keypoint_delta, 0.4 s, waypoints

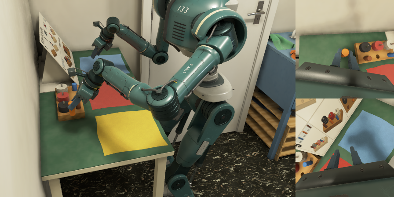R -241 671 1398, -47 85 24, 46 0 89, 34. L -264 666 941, -61 79 2, 1 -1 100, 21. Base. Camera 1583, 2 55 83, 100 -4 0

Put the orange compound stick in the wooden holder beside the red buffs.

R500500500 L502495599506500512498500522 B500500500
